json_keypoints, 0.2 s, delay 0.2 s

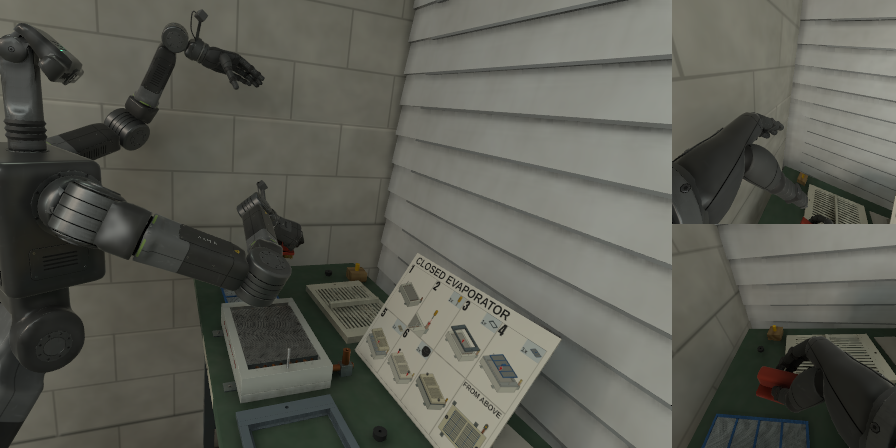R 615 -111 183, 42 50 -76, 76 -65 0, 18, tips 15 29 124, 23 63 125, 6 63 125, -10 43 56, -22 41 51. L 567 43 648, 33 -66 -67, -94 -21 -26, 96, tips 15 12 123, 21 -106 124, 4 -106 125, -13 -107 122, -28 -104 102. Base. Camera -271 -972 609, 77 58 -27, 62 -77 10
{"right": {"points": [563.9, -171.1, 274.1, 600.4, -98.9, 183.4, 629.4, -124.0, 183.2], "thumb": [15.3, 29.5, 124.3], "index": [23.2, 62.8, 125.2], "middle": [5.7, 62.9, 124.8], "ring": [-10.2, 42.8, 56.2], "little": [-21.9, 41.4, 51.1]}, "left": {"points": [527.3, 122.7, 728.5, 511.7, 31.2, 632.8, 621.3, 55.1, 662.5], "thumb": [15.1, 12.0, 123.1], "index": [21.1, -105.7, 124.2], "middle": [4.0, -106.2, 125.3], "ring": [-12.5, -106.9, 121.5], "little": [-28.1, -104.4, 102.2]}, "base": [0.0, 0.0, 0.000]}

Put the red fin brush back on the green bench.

{"right": {"points": [638.9, -106.5, 244.0, 686.5, -42.9, 153.3, 703.1, -59.7, 153.3], "thumb": [17.6, 53.7, 116.0], "index": [21.6, 50.6, 121.1], "middle": [6.0, 52.7, 120.6], "ring": [-10.6, 42.3, 55.9], "little": [-21.2, 40.6, 51.9]}, "left": {"points": [527.0, 123.5, 728.7, 511.5, 32.0, 633.0, 621.1, 55.8, 662.9]}, "base": [0.2, 0.2, 0.000]}
